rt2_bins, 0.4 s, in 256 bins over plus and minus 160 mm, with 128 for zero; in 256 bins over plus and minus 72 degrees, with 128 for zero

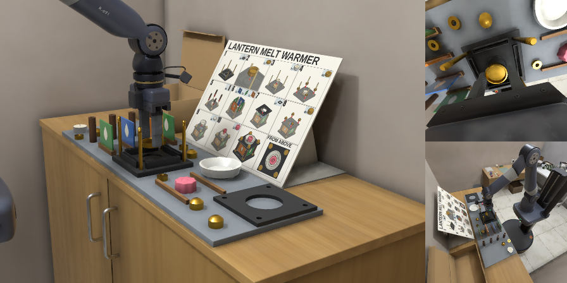R 485 -27 73, 1 -1 -100, 1 -100 1, 47. Base. Camera -37 -1075 414, 53 80 -29, 84 -55 1

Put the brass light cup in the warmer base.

0 129 127 108 128 129 128 161 128 128 128
